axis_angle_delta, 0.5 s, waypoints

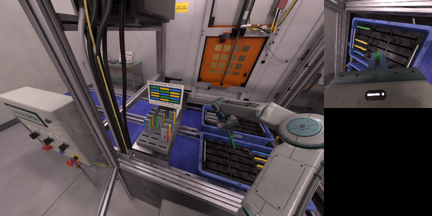R 558 -117 1082, -19 -52 -83, -29 84 -46, 9. Base. Head 16 35. Camera 8 174 1615, 78 23 -58, 28 -96 0

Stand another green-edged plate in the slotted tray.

position: 6.8 -11.5 -6.0; rotation: -0.28 0.65 0.71 52.5; gripper: 0.0
base: 0.0 0.0 0.0
head: -0.1 0.0
